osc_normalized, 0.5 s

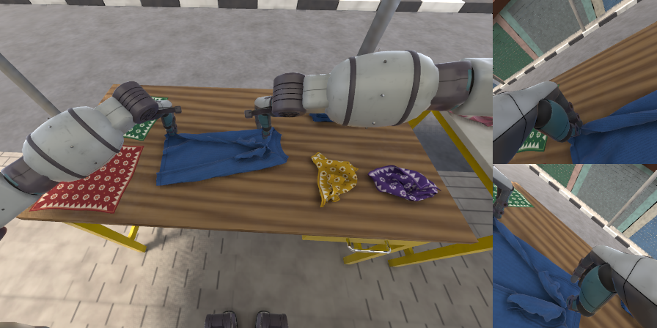R 690 -61 901, 0 0 -100, 98 19 0, 30, tips 21 33 153, 30 83 154, 6 83 155. L 738 294 851, 0 1 -100, -98 -18 0, 0, tips 19 -48 154, 31 -59 154, 5 -62 155. Base. Head 0 56. Camera 197 0 1407, 56 0 -83, 0 -100 0

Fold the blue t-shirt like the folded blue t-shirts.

[0.000, 0.000, 0.000, 0.000, 0.000, 0.000, 0.50, 0.000, 0.000, 0.000, 0.000, 0.000, 0.000, 0.000, 0.000, 0.000, 0.074, 0.016, -0.004, 0.000, 0.000, 0.000, 1.00, 0.000, 0.000, 0.000, 0.000, 0.000, 0.000, 0.000, 0.000, 0.000, 0.000, 0.000, 0.000, 0.000, 0.000]
